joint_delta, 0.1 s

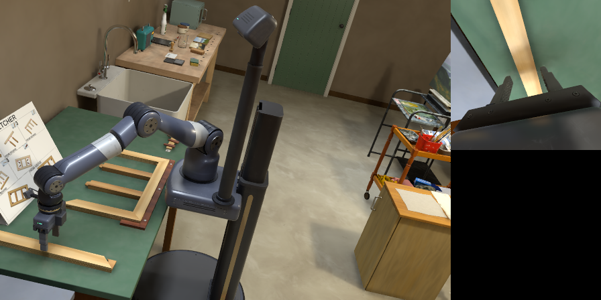R joints -53 72 37 0 72 55, 451 516 57, -1 0 -100, -4 -100 0, 62. Torso joints 538. Base. Camera -11 1493 1002, -1 -89 -46, -98 -9 20

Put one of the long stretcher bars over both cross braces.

R516536435499528485500 B500500500
